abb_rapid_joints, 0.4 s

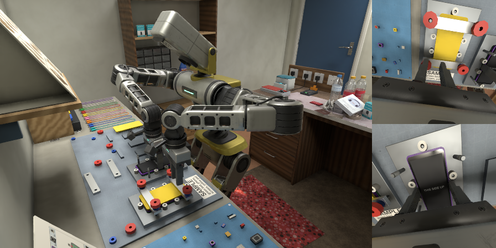R joints 105 -2 -108 98 -77 70 -83, 332 81 897, 0 0 -100, -3 -100 0, 69. L joints 126 71 -122 121 -79 87 -139, 360 301 965, 1 0 -100, -11 -99 0, 27. Torso joints 373. Base. Camera 648 832 1425, -48 -77 -42, -84 54 -3
T_ROB_R: MoveAbsJ [105.0,-2.1,-107.7,97.8,-76.8,70.4,-82.9], vmax, fine, tool0;
T_ROB_R: g_MoveTo 68.7;
T_ROB_L: MoveAbsJ [126.2,70.8,-121.6,121.4,-79.4,86.6,-139.4], vmax, fine, tool0;
T_ROB_L: g_MoveTo 27.2;
Set_torso [373.4];
Set_base [0.0,0.0,0.0];

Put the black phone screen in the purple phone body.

T_ROB_R: MoveAbsJ [104.9,-2.2,-107.8,97.8,-76.8,70.3,-82.9], vmax, fine, tool0;
T_ROB_R: g_MoveTo 80.7;
Set_base [-0.1,0.0,0.0];
